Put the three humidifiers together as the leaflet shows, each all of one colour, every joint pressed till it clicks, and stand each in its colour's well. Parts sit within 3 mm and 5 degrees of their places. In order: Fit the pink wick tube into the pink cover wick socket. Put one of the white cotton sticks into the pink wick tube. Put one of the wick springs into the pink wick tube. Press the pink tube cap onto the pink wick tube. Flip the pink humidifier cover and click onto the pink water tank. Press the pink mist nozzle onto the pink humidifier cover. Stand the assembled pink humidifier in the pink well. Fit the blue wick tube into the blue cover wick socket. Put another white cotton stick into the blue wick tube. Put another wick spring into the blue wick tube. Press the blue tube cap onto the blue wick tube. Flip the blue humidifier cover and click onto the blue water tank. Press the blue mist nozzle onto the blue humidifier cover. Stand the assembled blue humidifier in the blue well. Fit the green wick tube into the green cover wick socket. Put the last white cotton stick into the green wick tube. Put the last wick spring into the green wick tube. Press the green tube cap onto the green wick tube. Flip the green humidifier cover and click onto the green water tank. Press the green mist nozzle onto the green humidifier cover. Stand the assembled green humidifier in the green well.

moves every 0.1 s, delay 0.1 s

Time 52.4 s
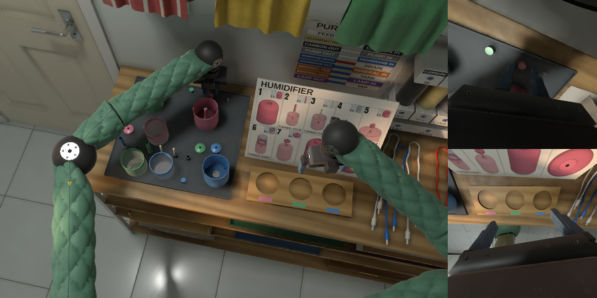C567 R567784350500600500600500507110e655771271 L485821438500600500600500493034e391766351

L499516499
L499517499e510511503
L499511499
L499505498
L499501498
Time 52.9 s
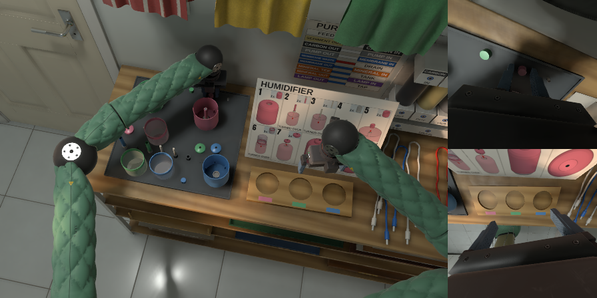C567 R567785350500600500600500507110e655771271 L485828438500600500600500493034e391768351

hold
hold
L500499499500500500466
hold
hold
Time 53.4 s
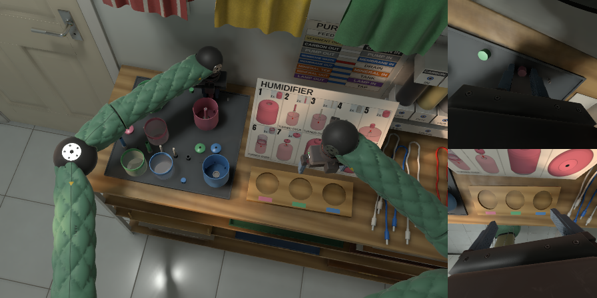C567 R567784350500600500600500507110e655771271 L485828438500600500600500493022e391768351

hold
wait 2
L499495499
L499488499
L499476498
L499461496
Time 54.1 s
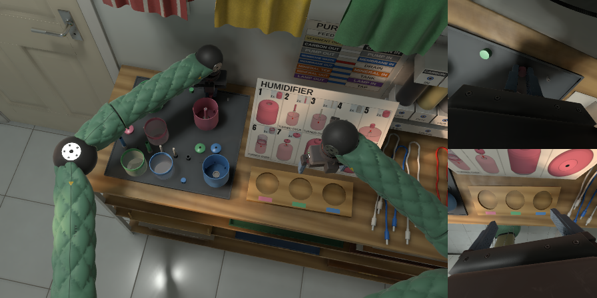C567 R567785350500600500600500507110e655771271 L485826438500600500600500493017e391768351

L498451491
L496451484
L495456473
L494465462
L493477456
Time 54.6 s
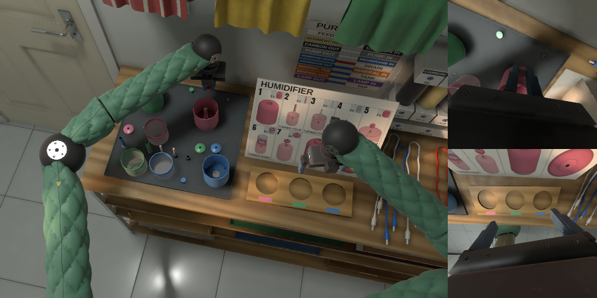C567 R567784350500600500600500507110e655771271 L483804429500600501600500494017e387756348

L492485452e475492493
L494494461e482496495
L497502478
L499507492
L499505498
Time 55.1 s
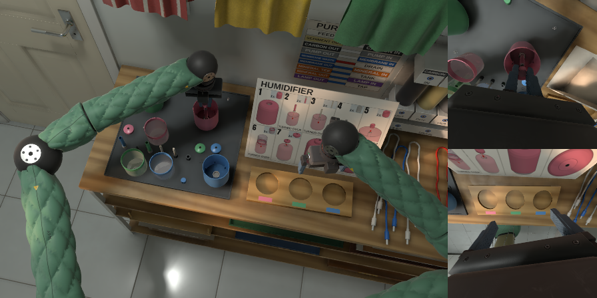C567 R567784349500600500600500507110e656771271 L481800412500600500600500493017e374751344

L499501499
L499499498
hold
hold
hold
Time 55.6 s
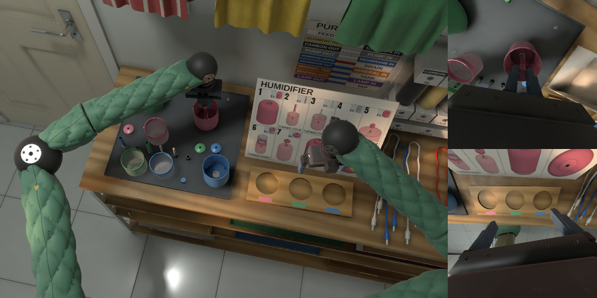C567 R567784350500600500600500507110e655771271 L481801412500600500600500494017e373752344

L499505499
L499510499
L499511499
L499507499
L499506499
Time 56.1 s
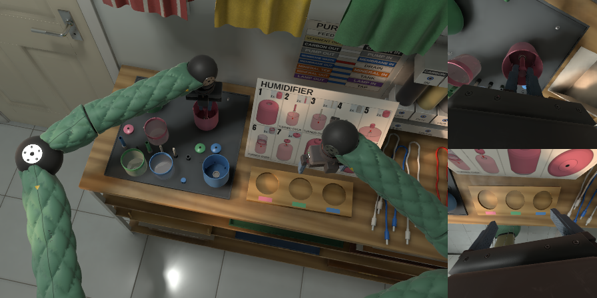C567 R567785350500600500600500507110e655771271 L481805412500600500600500494017e373754345

L499506499
L499506499
L499506498
L499503499
L499498499
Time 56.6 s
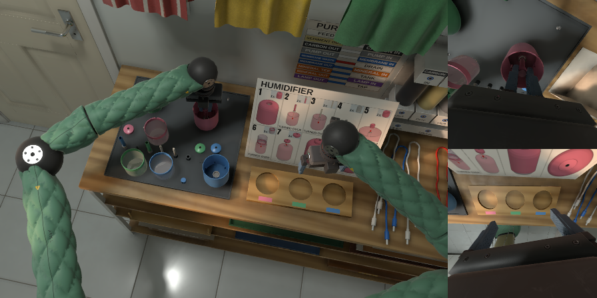C567 R567784350500600500600500507110e655771271 L481807412500600501600500494017e373755345

hold
L499497498
hold
hold
hold
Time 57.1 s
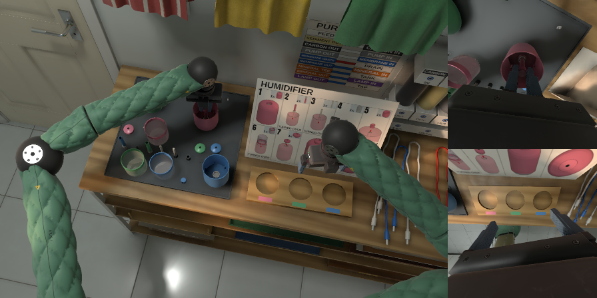C567 R567784350500600500600500507110e655771271 L481807412500600500600500494017e373755345

L499498499500500499529
hold
hold
hold
L500498499
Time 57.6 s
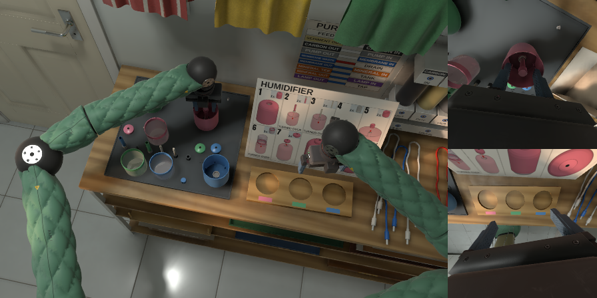C567 R567784350500600500600500507110e655771271 L481806412500600500600500494046e372755345

L500493499
L499489499
L499488499
L499491498
hold
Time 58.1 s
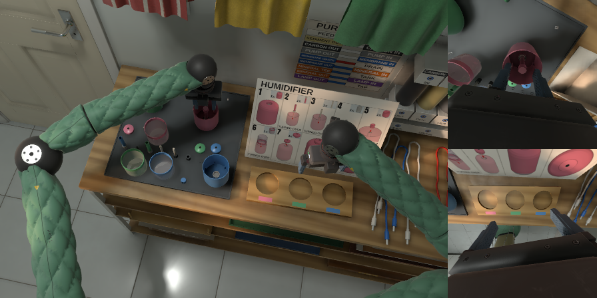C567 R567784350500600500600500507110e655771271 L481803412501600500600499494046e373754345

L499497499
hold
hold
L499498498500500500540
L499498498500500500540
L499498499500500500540
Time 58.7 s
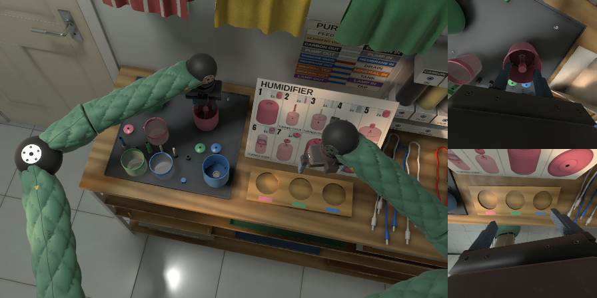C567 R567784350500600500600500507110e655771271 L481803412500600500600500494046e373753345

L499499499500500500537
hold
hold
L499500499
L499510499
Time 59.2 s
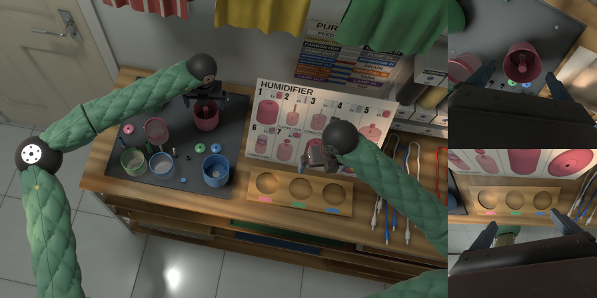C567 R567784350500600500600500507110e655771271 L481803412500600500600500494104e373754345

L500520498
L499522498
L499515499
L499508499
hold
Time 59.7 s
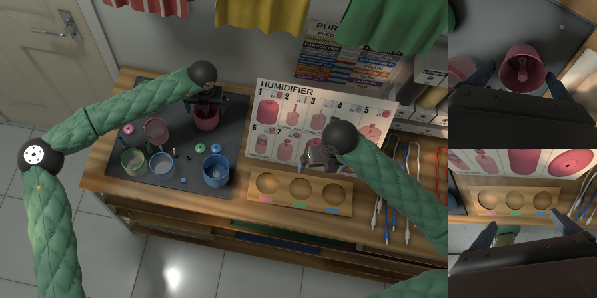C567 R567785350500600500600500507110e655771271 L481811412500600500600500494104e372758345

L499500499
hold
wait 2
R499498499500500500494 L499498499500500500460
L499498499500500500460
L499498499501500500460
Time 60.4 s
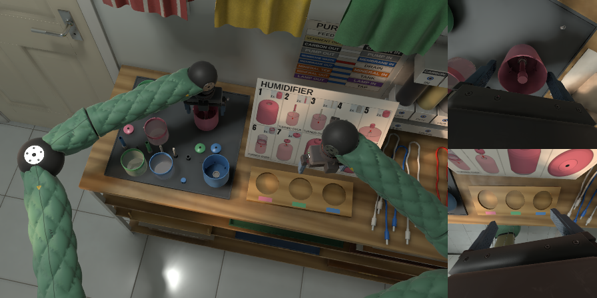C567 R567784350500600500600500507110e655771271 L481812412500600500600500494104e372758346

L499499499501500500460
L499499498500500500490e507500502
L499499499500500500490
R498498499 L500497499500500500490
R490496499500500504500 L500490499500500499500
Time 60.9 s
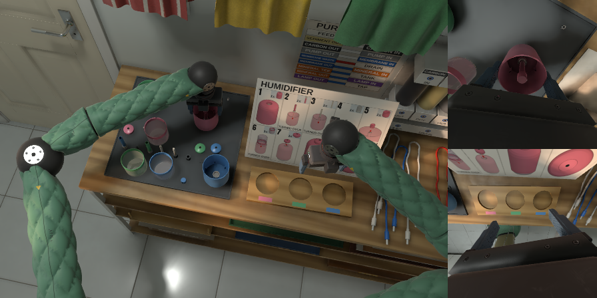C567 R567784350500600500600500507104e655771271 L481812412500600500600500494084e372757345

R479492500500500509500 L499480497500500497500
R469488501500500514500 L496473490501499491500
R463486501499500517500 L493470483500499485500
R460485501499500518500 L490471478500499481500
R459485501499500519500e496498509 L489472476500498480500
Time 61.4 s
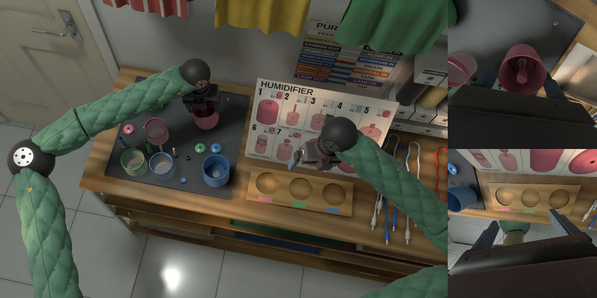C567 R556781351482598499598518507104e654771274 L480803409511599501599489494084e365757343

R460485501499500519500 L489474475500498480500
R461485501499500519500 L490474474500499480500
R462485502499499519500 L490475474500499480500
R461484502499500520500 L489474473499499480500e463523483
R461484502498500519500 L488475474499499480500e465523482
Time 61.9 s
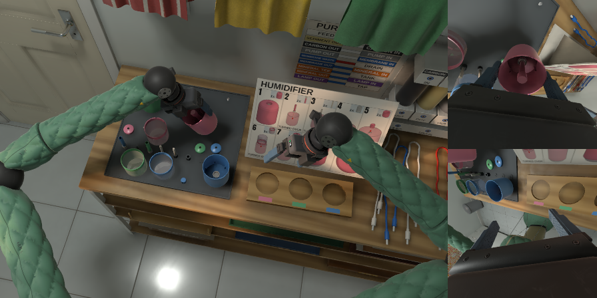C567 R537775352454589497589546506104e653770278 L475791397541591502591459496084e342765334

R461483501499500519500 L488474474500499480500e468524482
R461483501499500519500 L487475473500499480500e467528480
R461483501499500519500 L487474473500499480500e470527480
R462484501499500519500 L487475473500499480500
R463483502499500519500e494505514 L487475474500499480500
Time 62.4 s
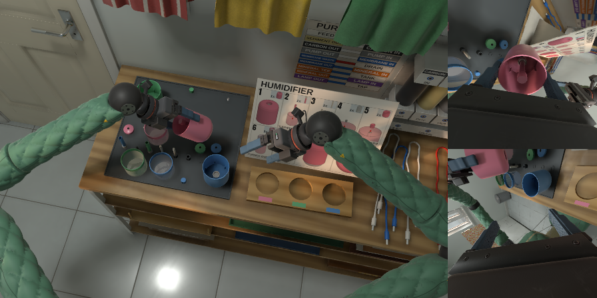C567 R515766353425566495566575505104e650772284 L469777383573569503569427498084e323776323

R463483502499500519500 L487474474500499480500
R463483501499500519500 L487474474500499481500
R463483501499500519500 L486474473500499480500
R463483501499500519500 L486473473500499480500
R463483501499500519500e487512524 L485473473500499480500e482530478
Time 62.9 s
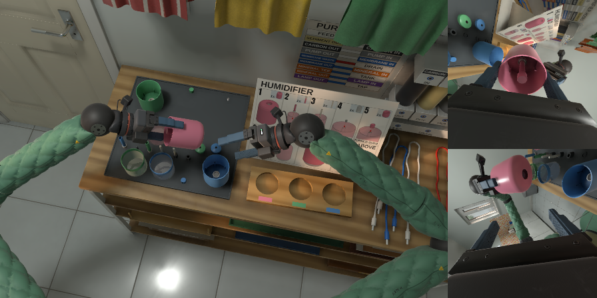C567 R497758355408538494538592503104e647775291 L462765370591540505540408499084e309789311

R463484501498500519500 L485473473500499480500e484528478
R465484500499500518500 L485474474500499480500
R468486500499500517500 L486476477500499482500
R477491500499500512500 L490483483500499487500
R486495499499500507500 L494489489500500492500
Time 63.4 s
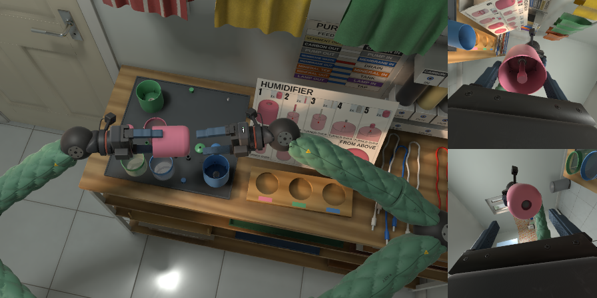C567 R479750356400507493507600501104e640782303 L455752357599507507507400500084e301801299

R494497498500500504500 L498494494
hold
hold
hold
hold
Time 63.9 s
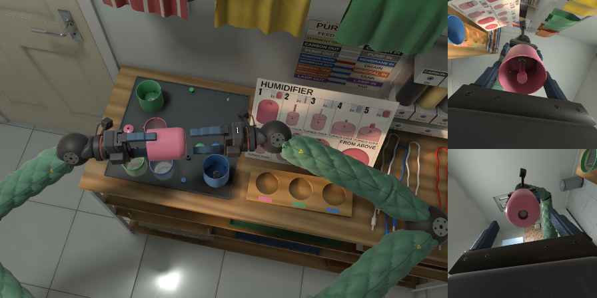C567 R475749356400500493500600500104e638786306 L454749354600501507501400500084e300805297

hold
L500498499
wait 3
R489499498
R477500497
R464500496500500499500
R460499496e475486529 L499499499
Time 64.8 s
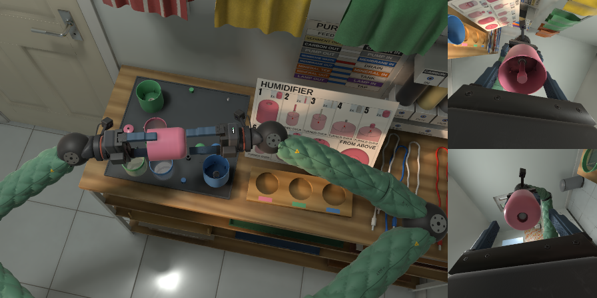C567 R472749356400500493500600500104e635785310 L454749354600501507501400500084e300805297

R466498495
R479498496
R491498498
hold
hold
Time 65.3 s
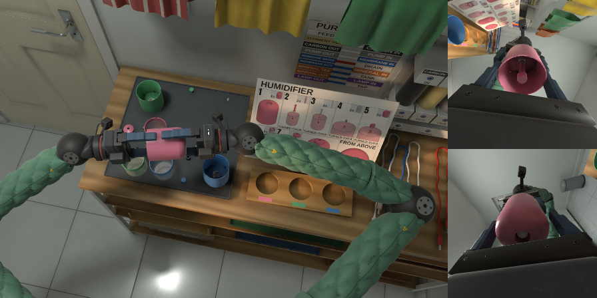C567 R457749354400501493501600500104e627780319 L454749354600501507501400500084e300805298

hold
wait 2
R501498499
hold
R501499499
hold
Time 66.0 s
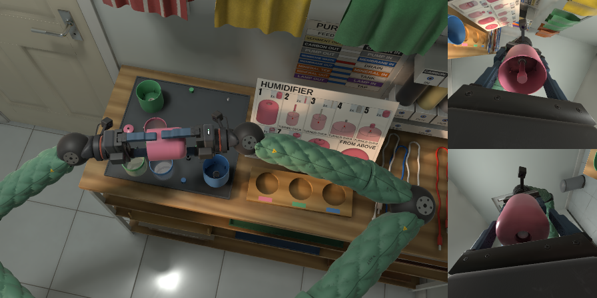C567 R457749355400501493501600500104e627780319 L454749354600501507501400500084e300805297

hold
hold
R500498499500500500460
R500498499500500500460
R500499498500500500460
R500499498500500500460
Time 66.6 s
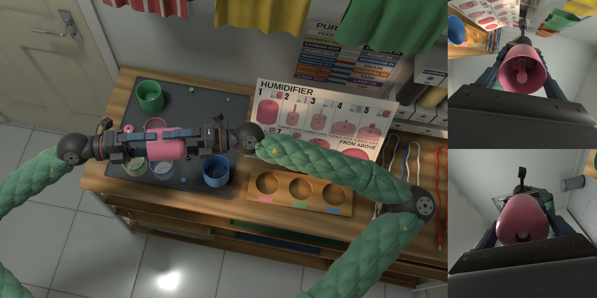C567 R457749355400501493501600500094e627780319 L454749354600501507501400500084e300805298

R500499498500500500490
R500498499500500500490
R500498499500500500490
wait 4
L500499499500500500520
hold
hold
hold
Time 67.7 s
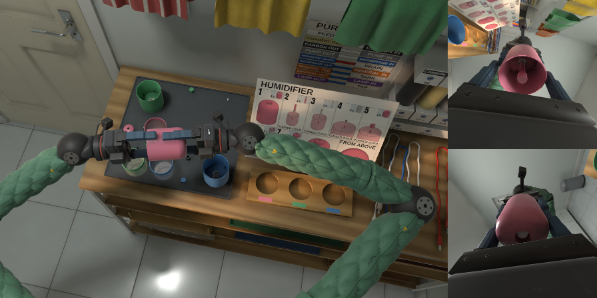C567 R457750355400501493501600500084e627780319 L454749355600500507500400501104e300805298

R503499499 L497498498
R508500500501500498500 L491498498
R509504505501500494500 L482499497
R504510512501500488500 L473499496500500502500e489503482
R498516518501500483500 L466500496500500506500e484496477
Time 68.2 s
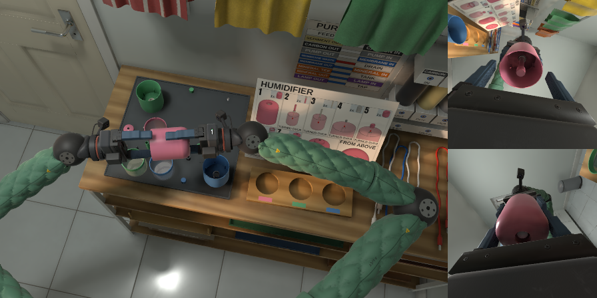C567 R459750355400503493503600501084e629778317 L451749354600501507500400501104e298806295

R494518520502500481500 L464502497500500509500e485491478
R493518520502500480500 L464504497499500510500e485490478
R493518521501501480500 L465504496499500511500
R492518520501501480500 L464505496500500511500
R492517520502500481500e473468516 L465507496500500511500
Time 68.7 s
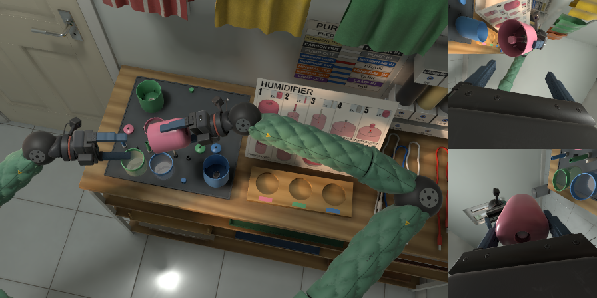C567 R458759365406532493532595503084e623761321 L433751353599513507513401501104e289801281

R492517520502500481500e471468516 L465508496499500512500
R492517520502500480500e467468517 L465508496499500512500
R492516519502501480500e466471517 L466509496499500511500
R492516519502501481500e464473517 L466511497499500511500
R493516519502500481500e462474516 L467511497499500512500
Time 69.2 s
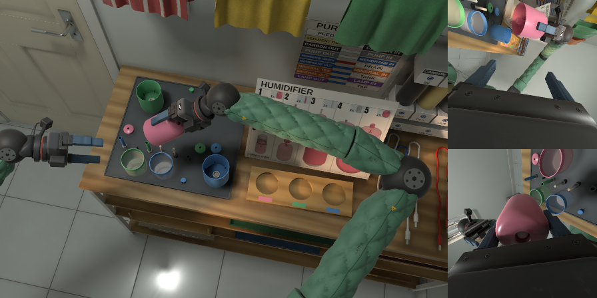C567 R453770377425566495566575505084e609743328 L413756352594535507534406503104e282795269

R494516520502500481500e460476516 L467511496499501512500
R494515520502500481500e457477516 L467511496499501512500
R493515519502500481500 L467512496500500511500
R493515519502500481500 L466513496500500511500
R493515519502500481500 L466514496499500512500
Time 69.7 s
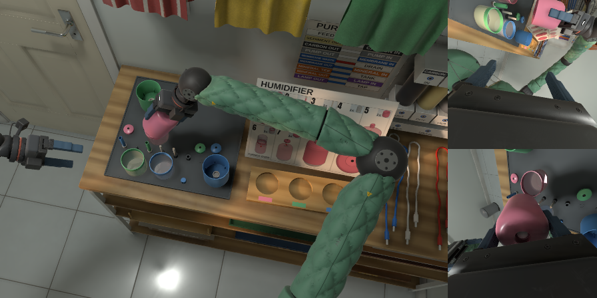C567 R449779388451587497587549507084e589730334 L394763350585553506553415504104e279792259

R494515519502500481500 L467514497499500512500e497495490
R494516519502500481500 L467515497499500512500e496496488
R494516518502500481500e446487512 L466514496499500512500e497496488
R495515517502500481500 L466514496499500512500
R497511513502500485500 L467514496499500511500
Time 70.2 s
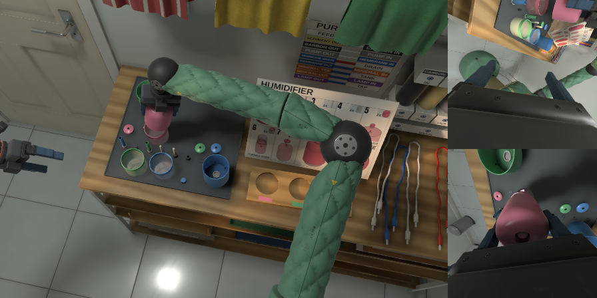C567 R445789399483599499598517507084e566721340 L376771349572569505569427505104e276789250

R499510507501500490500 L468514496499500511500
R501507503500500495500 L472511497500500510500
R501505500500500498500 L478508498500500509500
R501503499 L486505498
R500502499 L495501498500500503500
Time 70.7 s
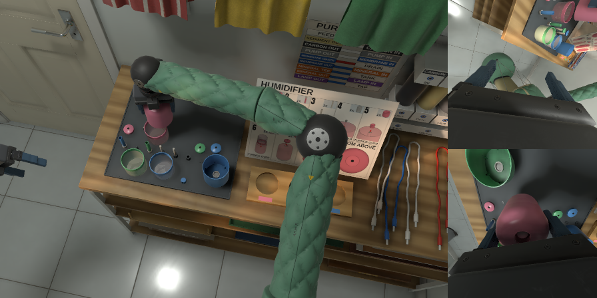C567 R444794403500600500600500507084e554719342 L360779348559581504580441506104e275788245

L499499498
hold
hold
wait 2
R502498499
R503497499 L503498500
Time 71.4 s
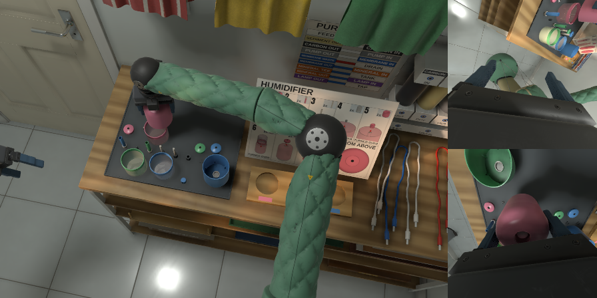C567 R443795403500600500600500507084e554719342 L358779348557582504582443506104e274787244

hold
hold
hold
R493502489
R487507482
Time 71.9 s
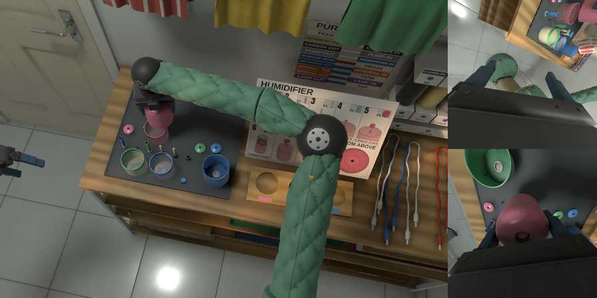C567 R444794403500600500600500507084e554719342 L359779348557582504582443506104e275788244

R488512483e486503505
R493513490
R498511496
R501509498
R502512499
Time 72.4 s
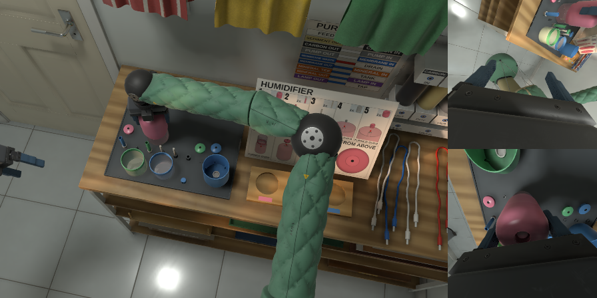C567 R439801397500600500600500507084e552719343 L359779348557582504582443506104e275787244

R501517499
R501521499
R501522499e492513508
R501519499
R501515499
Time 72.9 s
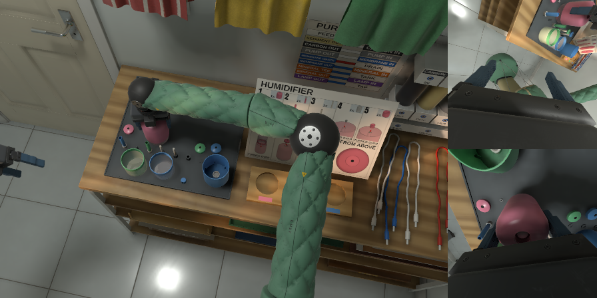C567 R439812397500600500600500507084e551724345 L359779348557582504582443506104e275787244

R501510499
R501508499
R501506499
R501507499
R501503499
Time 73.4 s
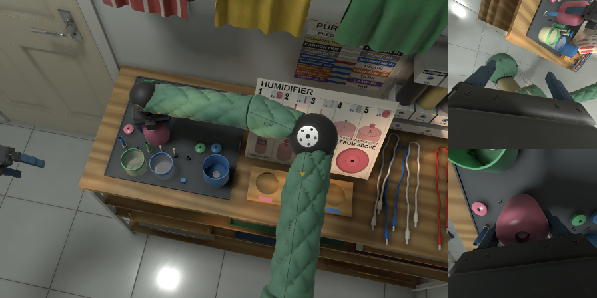C567 R439815397500600501600500507084e551726346 L359779348557582504582443506104e275787244

R501498499
R501497499
hold
hold
hold
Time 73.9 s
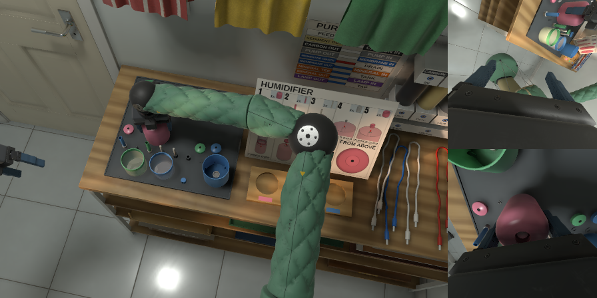C567 R439815397500600500600500507084e551726346 L359779348557582504582443506104e275788245

R501497499
hold
R501497499500500500515
hold
R501498499
hold
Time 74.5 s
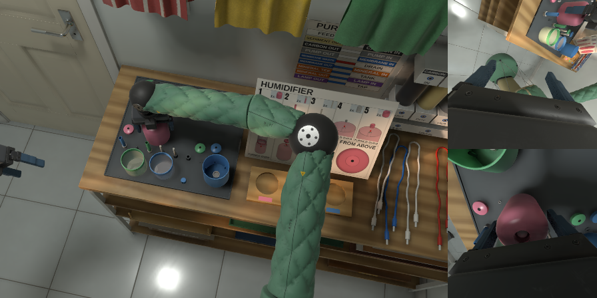C567 R439815397500600500600500507099e551726346 L359779348557582504582443506104e275787244

R501497499
R501485499e494498500
R500472499e494492497
R497461500500495500500e492491497
R491459501500489500500e487494499
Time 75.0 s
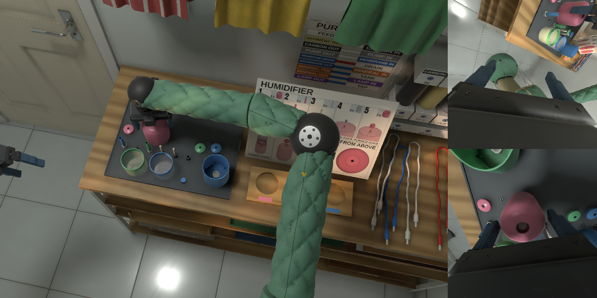C567 R439808397500600500600500508099e551723345 L359779348557582504582443506104e275787244

R478468504500484500500
R465484507500482500500
R458498509500481500500
R458507508500481500500e454520514
R465517506500482500500e460523513
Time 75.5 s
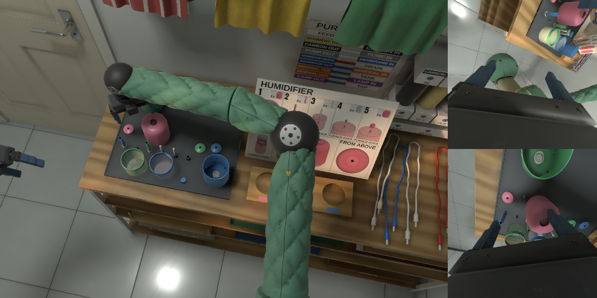C567 R423798401500600500593500537099e539723347 L358779348557582504582443506104e275788245

R472526504501482501500e466527513
R486538503501489501500e479530513
R496543501501495500500e486529512
R501535499500499500500e491523509
R501519498e492516506
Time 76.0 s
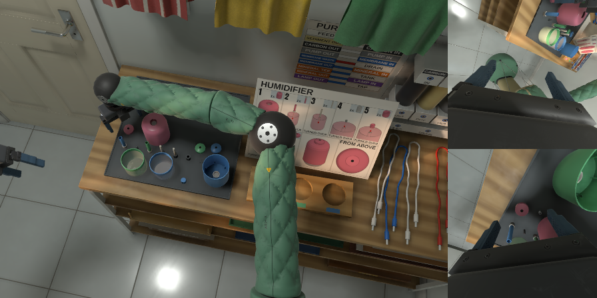C567 R414815403500600500583500556099e528734352 L359779348557582504582443506104e275787245

R501508498e493511504
R501503499
hold
hold
hold
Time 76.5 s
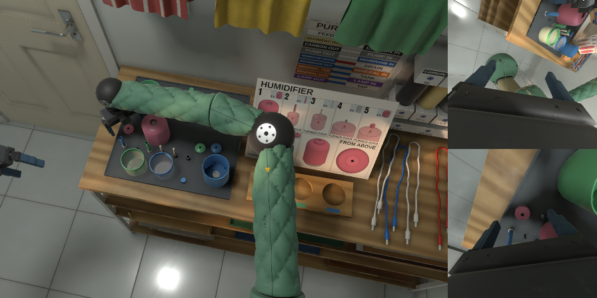C567 R413819403500600500583500556099e528737353 L358779348557582504582443506104e275788245

R501508499500500500460
R501516499500500500460
R501518499500500500460
R501511499500500500480
R501505499
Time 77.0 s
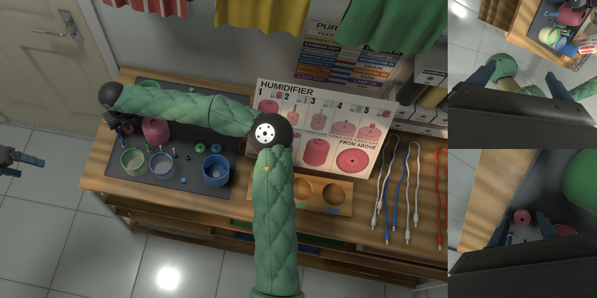C567 R413825403500600500583500556057e527740354 L359779348557582504582443506104e275788245

R501501499
hold
hold
R501499499500500501460
R501499499500500500460
R501498499500500500465
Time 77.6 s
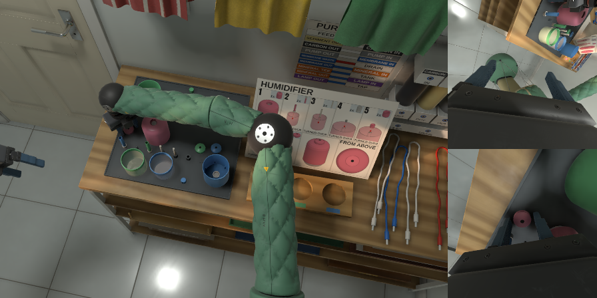C567 R413827403500600500583500556035e528741355 L359779348557582504582443506104e275788245

hold
R501497499
R501491499
R501482499e494497499
R503466499e496488496
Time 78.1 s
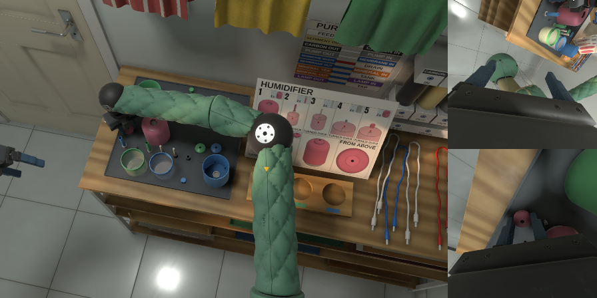C567 R413826403500600500583500556033e528740354 L359779348557582504582443506104e275788245

R506452498e499483494
R511446497e505481492
R518446496e510482492
R529455494e521484492
R540464491e531487492
